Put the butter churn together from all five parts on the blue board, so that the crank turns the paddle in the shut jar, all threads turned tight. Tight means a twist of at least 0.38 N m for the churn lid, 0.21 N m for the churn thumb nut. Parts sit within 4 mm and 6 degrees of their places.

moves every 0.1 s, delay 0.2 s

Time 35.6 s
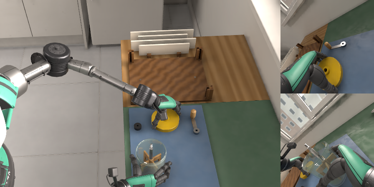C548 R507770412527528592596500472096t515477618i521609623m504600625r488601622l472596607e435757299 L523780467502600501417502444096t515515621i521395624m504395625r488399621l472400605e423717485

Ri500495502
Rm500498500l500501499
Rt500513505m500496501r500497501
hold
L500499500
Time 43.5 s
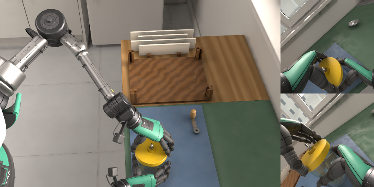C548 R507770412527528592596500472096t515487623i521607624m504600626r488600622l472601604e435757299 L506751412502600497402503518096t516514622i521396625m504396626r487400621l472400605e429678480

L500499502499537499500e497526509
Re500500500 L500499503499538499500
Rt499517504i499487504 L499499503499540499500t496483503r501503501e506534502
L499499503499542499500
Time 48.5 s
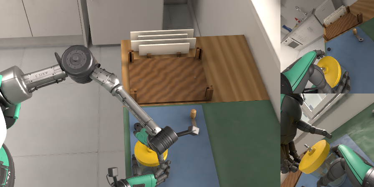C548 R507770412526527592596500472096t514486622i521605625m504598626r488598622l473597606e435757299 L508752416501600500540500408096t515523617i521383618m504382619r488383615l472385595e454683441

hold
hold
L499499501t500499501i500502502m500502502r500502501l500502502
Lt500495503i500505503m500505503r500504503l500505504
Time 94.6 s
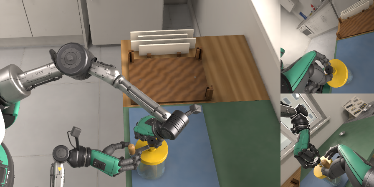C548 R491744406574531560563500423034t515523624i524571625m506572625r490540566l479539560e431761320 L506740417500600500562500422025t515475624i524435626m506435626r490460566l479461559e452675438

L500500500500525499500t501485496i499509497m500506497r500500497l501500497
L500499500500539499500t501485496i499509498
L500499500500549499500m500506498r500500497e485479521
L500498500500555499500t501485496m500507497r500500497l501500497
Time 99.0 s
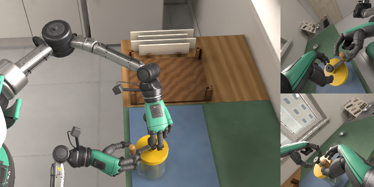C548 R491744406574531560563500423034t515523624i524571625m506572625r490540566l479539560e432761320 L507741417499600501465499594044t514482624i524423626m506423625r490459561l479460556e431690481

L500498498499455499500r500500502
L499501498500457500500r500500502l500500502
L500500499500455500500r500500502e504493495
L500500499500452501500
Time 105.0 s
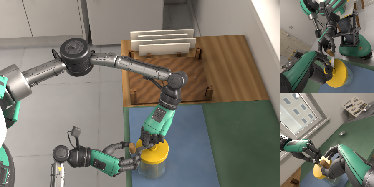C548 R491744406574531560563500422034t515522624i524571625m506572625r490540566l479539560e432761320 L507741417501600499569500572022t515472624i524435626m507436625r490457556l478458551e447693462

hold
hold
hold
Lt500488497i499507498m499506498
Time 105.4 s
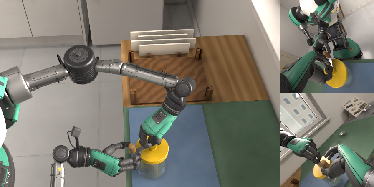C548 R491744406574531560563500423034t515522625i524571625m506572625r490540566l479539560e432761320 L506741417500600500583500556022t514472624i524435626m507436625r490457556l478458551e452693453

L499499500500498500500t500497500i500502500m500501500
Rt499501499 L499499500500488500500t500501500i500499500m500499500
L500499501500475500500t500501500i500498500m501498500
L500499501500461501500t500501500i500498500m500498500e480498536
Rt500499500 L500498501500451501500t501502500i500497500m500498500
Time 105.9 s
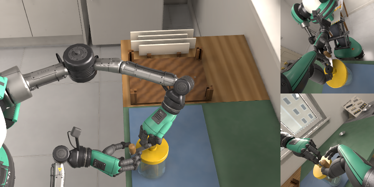C548 R491744406574531560563500423033t515523625i524571625m506572625r490540566l479539560e432761320 L506741417500600501576499565025t514474624i524434626m506434625r490457556l478458551e451693455

L500498501499445500500t501507500i500493500m500493500r500501502l500501501
L500498501499444500500t501507500i500492500m500491499r500504503l500501504e462496545
L500498500499444500500r500501505l500501503
L500498499499444500500m500497500r500501503l501501505e464486530
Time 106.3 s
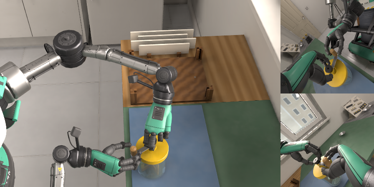C548 R491744406574531560563500423034t514523624i524571625m506572625r490540566l479539560e432761320 L506741417500600501517499598035t515478624i524428626m507429625r490458557l478459552e441693471

L500498499499447500500r499499505l500500503
L499498499499451500500l500500503
L499499499499454500500r500499503l500500502
L500499499500455499500r500500502
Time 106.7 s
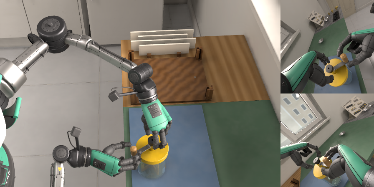C548 R491744406574531560563500423034t514523624i524571625m506572625r490540566l479539560e432761320 L506741417499600501444499583043t515482624i524424626m507424625r490459562l478460557e427688484

L500500499500455500500
L500500499500453500500l501501501e508497494
L500500500500450501500r500501501
L500500499501447501500
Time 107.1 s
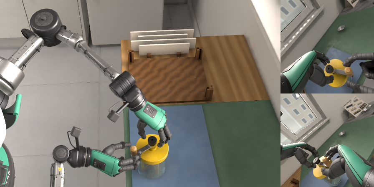C548 R491744406574531560563500423034t514523624i524571625m506572625r490540566l479539560e432761320 L506741417499600500406499533043t515482624i524424626m507424625r490459565l478460559e423682485

L500499499501445501500
L500500498501444500500
L500500498501444501500e533489459
L499500499501444502500e531488454
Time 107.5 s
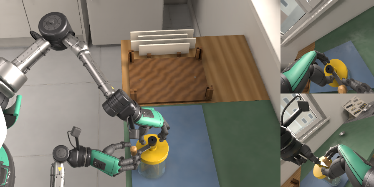C548 R491744406574531560563500422034t514523624i524571625m506572625r490540566l479539560e432761320 L506741417500600499409499459043t515482624i524424626m507424625r490460566l479461559e432680478

L499500499501444502500
L499502499501444502500e525499455
L499500498501444502500e519493454
L499499499501444502500e515491454
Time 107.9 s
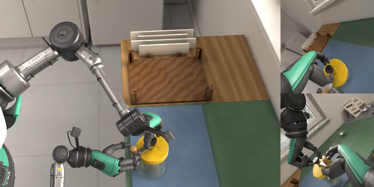C548 R491744406574531560563500422034t515523624i524571625m506572625r490540566l479539560e432762320 L506741417501600499465499406043t515482624i524424626m507424625r490460566l479461559e444677461

L499499499500445502500e512496459
L500499499500454502500e509501468
L500500499500465501500
L500500500500480501500
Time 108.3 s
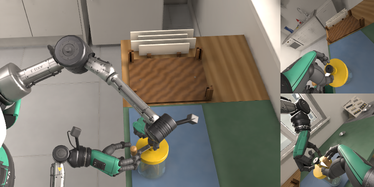C548 R491744406574531560563500422034t515523624i524571625m506572625r490540566l479539560e432761320 L506741417501600500542500409043t515482624i524424626m507424625r490460566l479461559e451674444

L499500500500492500500
hold
L499499500500500500500
Lt500498500i500504500m500502500
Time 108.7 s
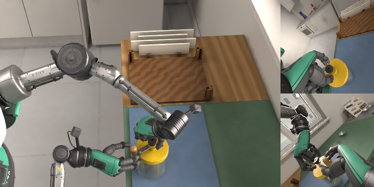C548 R491744406574531560563500423034t515523624i524571625m506572625r490540566l479539560e432761320 L506741417500600500563500422043t515482624i524424626m507424625r490460566l479461559e453677439

L500500501t500495500i500507500m500505500
L501500501500501500500t500495500
Lt500495500i500507500m500505500
L500500501500500500500t500496500i500507500m500505500
Lt500496500i500507500m500505500
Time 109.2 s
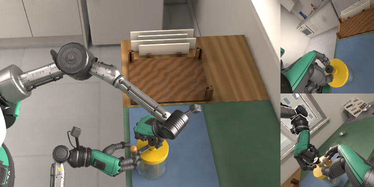C548 R491744406574531560563500423034t515523624i524571625m506572625r490540566l479539560e432761320 L506741417500600500563500422034t515478624i524430626m507428625r490460566l479461559e453677439

Lt500496500i500507499m500505500
Lt500501500i500502499m500505500
Li499501499m500505500
Lm500505500
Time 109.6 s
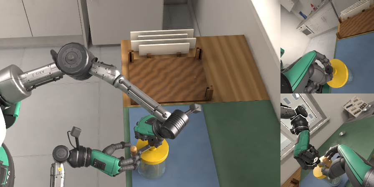C548 R491744406574531560563500423034t515523624i524571625m506572625r490540566l479539560e432761320 L506741417500600500563500422025t515475625i524436626m507434625r490460566l479461559e453677439

L500499500500501500500t500493499i499504499m500501499
L500499500500511500500t501485497i499507499m499503498r500500498l500500498
L500500500500524499500t501482496i499508498m499505497r500500497l501500497
L500499499500538499500r500500497
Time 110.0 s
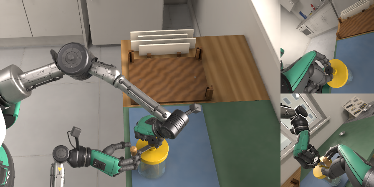C548 R491744406574531560563500423034t515523624i524571625m506572625r490540566l479539560e432761320 L506741417500600500562500422025t515477625i524437625m507437626r490460566l479461559e453677439

L499499499500548499500t501484496i499510497m500507497r500500497l501499497e487481520
L500499500500554499500t501483496m500508497r500500497
L500499500500556499500t501482495i498512497m500509497l500500498e480483532
L500499500500556499500t502479494i498512496m500509496r500499497l500500498
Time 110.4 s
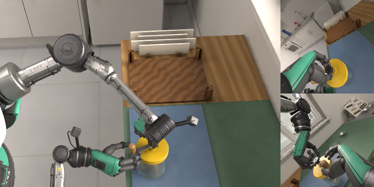C548 R491744406574531560563500423034t515523624i524571625m506572625r490540566l479539560e432761320 L507741417500600500519500402022t515474624i524437626m506437625r490460562l479461556e449672445

L500498500500555499500l500500498e475492539
L500498501500555499500r500499497l500499498
Rt501500500 L500498501500555499500l500499498e470504544
L500498501500555499500
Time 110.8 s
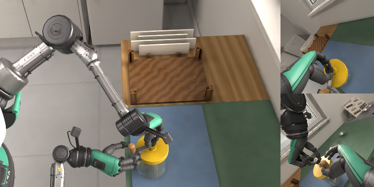C548 R491744406574531560563500423034t515522624i524571625m506572625r490540566l479539560e432761320 L507741417500600500443500418022t515474625i525438626m506437625r490459559l479460553e440667459

L500498501499555499500r500499499l500499499
Rt500501500 L500498502499553499500e474528538
L500499503499550499500
L501499503499547499500m499508497r499499499
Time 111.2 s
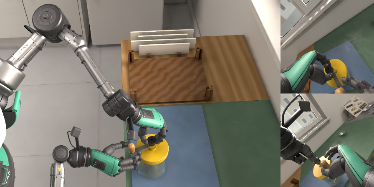C548 R491744406574531560563500423035t515522624i524571625m506572625r490540566l479539560e432761320 L506741417499600501401499483022t515474625i525438626m507437625r490459557l478459551e429671476

L501499502499544499500
Rt500502500 L501499501499543499500e502525507
L501499502499544500500e508535503
L501499502499546501500
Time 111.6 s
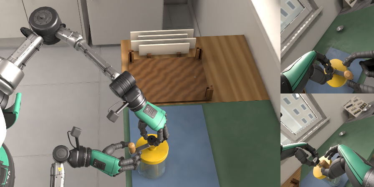C548 R491744406574531560563500423035t515522624i524571625m506572625r490540566l479539560e432761320 L506741417500600501413500550022t515474625i525437626m506437625r490457556l478459551e423680485

L501500502499550501500
L501500501499554500500
Rt499501499 L500500500499555500500
L499501500499556501500
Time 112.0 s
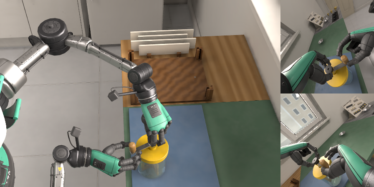C548 R491744406574531560563500422034t516523625i524571625m506572625r490540566l479539560e432761320 L506741417501600501462499592021t516473625i525437626m506437625r489457556l478459551e428691483

L499501499500556501500t500480494i497513496e539504454
L499501499500556501500e536497449
L499500499500549501500
Rt500500501 L499500499500539501500
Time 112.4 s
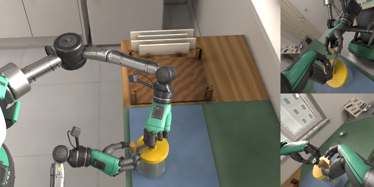C548 R491744406574531560563500422034t515523624i524571625m506572625r490540566l479539560e432761320 L507742418502600500539499592021t515473625i525437626m506437625r489457556l478459551e443696470

L499499499500524501500
hold
L499499500501502501500
hold
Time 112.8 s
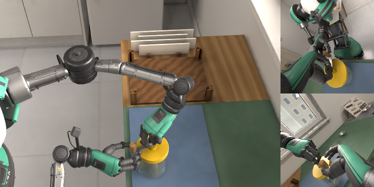C548 R491744406574531560563500422035t514522625i524571625m506572625r490540566l479539560e432761320 L507741417501600499582499557022t514473624i524437626m506437625r489457556l478459551e451695455

Lt501482495i498511496
Lt500492498i499505498m500504498
Rt501501499 Lt500501500i500499500m500499500
L499499500500491501500
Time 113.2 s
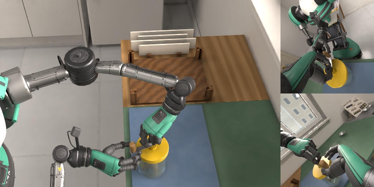C548 R491744406574531560563500423035t514522625i524571625m506572625r490540566l479539560e432761320 L507741417500600500583499556022t514473624i524437626m506437625r489457556l478459551e452695454

L499499500500480501500t500501500i500498500m500498500e491498519
L500499501500465500500t500501500i500498500m500498500
L500498501500453500500t500503500i500496500m500496500
L500497501499446501500t501508500i500489500m500491500r500500503l500501501e467497548
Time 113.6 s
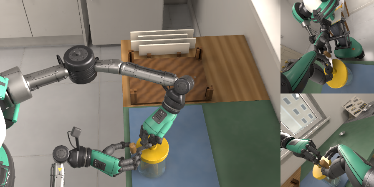C548 R491744406574531560563500423034t515523624i524571625m506572625r490540566l479539560e432761320 L507741417500600500575500566026t514476625i524435626m506435625r489457556l478459551e450695457

L500497501499444501500m500491500r500501504l501502505
L500498501499444500500t501504500r500502507l500501504
L500499500500444500500r500501504e462491534
L499499500499446500500t500499500i500500499r500499503l500500502
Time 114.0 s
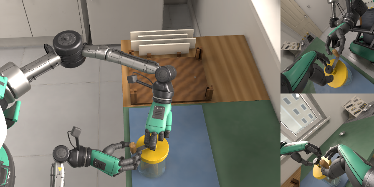C548 R491744406574531560563500423034t515523624i524571625m506572625r490540566l479539560e432761320 L507741418499600501513499599041t515482625i524426626m506427625r490458558l478460553e438694475

L499498499499450500500m501500500r500500502
L499499499499453500500l501500502e483483509
L500499499500455500500r500500502l501500502
L500499499500455499500r500500502
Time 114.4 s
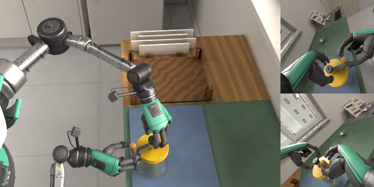C548 R491744406574531560563500423034t515523624i524571625m506572625r490540566l479539560e432762320 L506741418499600501442499581043t515482625i524424625m506424625r490458563l478460557e426690485

L499500499500453500500e506494495
L500500499500449500500r500501501l500500501
L500501499500446501500
L501500499501445501500l500501501
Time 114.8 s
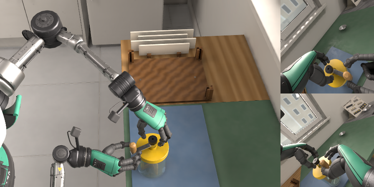C548 R491744406574531560563500423034t515523624i524571625m506572625r490540566l479539560e432761320 L506741417499600500404500529043t515482625i524424625m507424625r490459566l479460558e423684485

L500500499501444501500e534486463
L500500499501444501500
L499500499501444501500e532489455
L499501499501444502500
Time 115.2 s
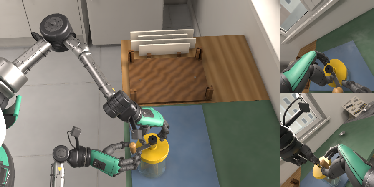C548 R491744406574531560563500422034t515523624i524571625m506572625r490540566l479539560e432761320 L507741417500600499411499454043t515482625i524424625m507424625r490460566l478461560e434680475

Re500501500 L499501499501444503500e526494453
L498502498501444503500e520489451
L499500498501444502500e516488451
L499498498501444502500e512495457
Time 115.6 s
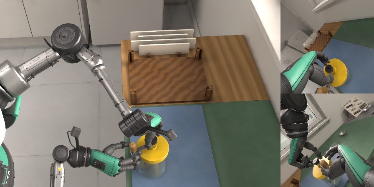C548 R491744406574531560563500422034t515523624i524571625m506572625r490540566l479539560e431761320 L507741418501600499470499404043t515482625i524424625m507424625r490460566l478461560e446678458

L499499499500451502500
L500499500500462501500
L500499501500477501500
L499500500500490501500
